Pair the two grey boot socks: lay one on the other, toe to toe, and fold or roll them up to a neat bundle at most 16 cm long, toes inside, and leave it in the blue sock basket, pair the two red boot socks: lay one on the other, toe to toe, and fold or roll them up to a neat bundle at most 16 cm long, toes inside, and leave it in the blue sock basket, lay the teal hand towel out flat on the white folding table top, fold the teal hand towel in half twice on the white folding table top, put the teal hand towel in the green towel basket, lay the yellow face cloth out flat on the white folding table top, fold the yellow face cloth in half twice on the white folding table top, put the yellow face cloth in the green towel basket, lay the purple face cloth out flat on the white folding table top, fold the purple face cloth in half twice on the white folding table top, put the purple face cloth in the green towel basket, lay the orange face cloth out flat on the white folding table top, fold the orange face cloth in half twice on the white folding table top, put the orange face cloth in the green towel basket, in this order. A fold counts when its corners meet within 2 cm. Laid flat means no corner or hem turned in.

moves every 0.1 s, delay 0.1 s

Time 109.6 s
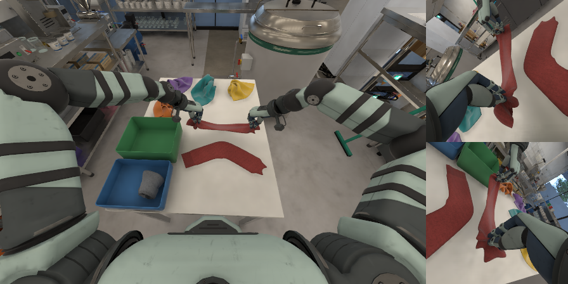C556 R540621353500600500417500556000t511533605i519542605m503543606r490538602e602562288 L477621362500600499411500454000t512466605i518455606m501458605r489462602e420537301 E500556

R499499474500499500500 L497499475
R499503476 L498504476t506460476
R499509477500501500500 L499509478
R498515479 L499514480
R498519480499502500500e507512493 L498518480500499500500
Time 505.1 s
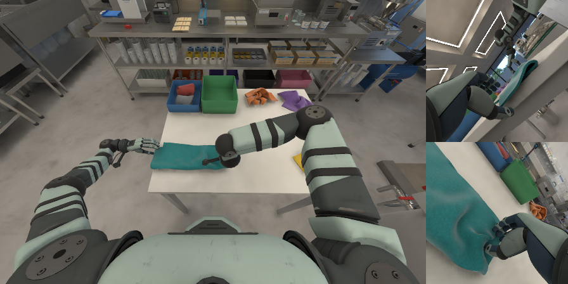C556 R508649333499600500507500600029t513519604i518561605m503559605r490556602e559570313 L423651343576564506436577495051t512492605i518429605m503429605r490428602e389607281 E500556

hold
hold
L504498499
L506498498500501500500
L507498498
L508498498
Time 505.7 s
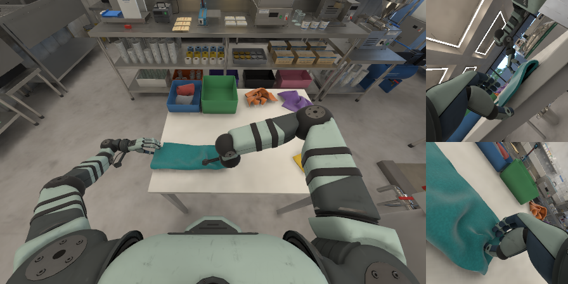C556 R508649333499600500507500600029t513519604i518561605m503559605r490556602e559570313 L424651343576564506436577495051t512492605i518429605m503429605r490428602e389606281 E500556

L507498499501500500500
L507498499
hold
hold
hold
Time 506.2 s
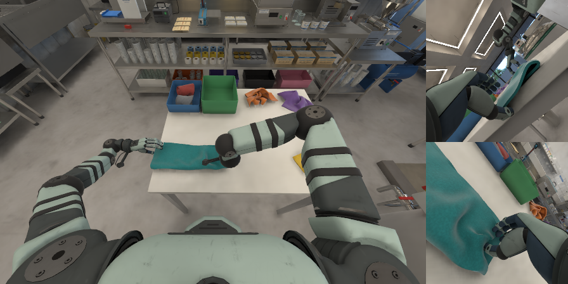C556 R508649333499600500507500600029t513519604i518561605m503559605r490556602e558570313 L427651342577564506436577496051t512492605i518429605m503429605r490428602e388605281 E500556

Lt500497500i500503500m500504500r500503500
L500499499t500495500i500505500m500505500r500505500
Lm500505500
L500499499t500496500i500505500m500505500r500505500
Lt500496500i500505500m500505500r500505500
L500499499t500496500i500505500m500505500r500505500
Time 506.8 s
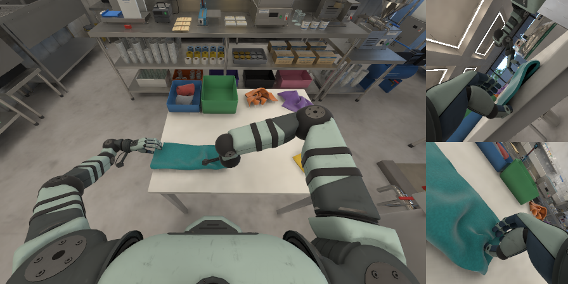C556 R508649333499600500507500600029t513519604i518561605m503559605r490556602e559570313 L427651342577564506436577496040t513487605i518435605m503435605r490434602e388605281 E500556

L500499499t500496500i500505500m500505500r500505500
L500499499t500496500i500506500m500505500r500506500
L500499499t500495500i500506500m500505500r500506500
L500499499t500495500i500506500m500505500r500506500
L500498499t500495500i500506500m500505500r500506500
